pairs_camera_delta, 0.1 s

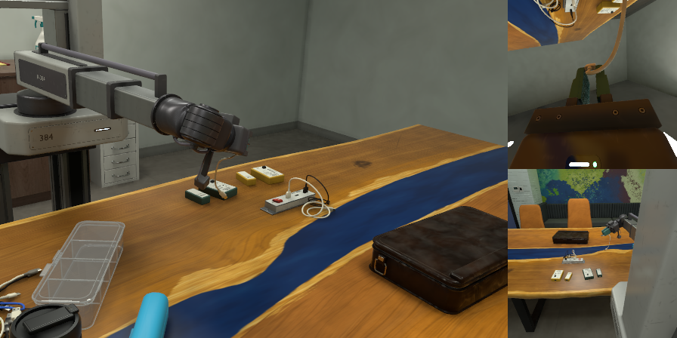R -34 -53 1112, 34 15 93, -91 -19 36, 14. Base. Camera 545, 6 -94 -33

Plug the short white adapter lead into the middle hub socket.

position x=+1 y=-17 z=-6 rotation rx=-0.9 ry=-0.2 rz=+0.3 grip=-14 | base forward=+0 left=+0 turn_left=+0.0
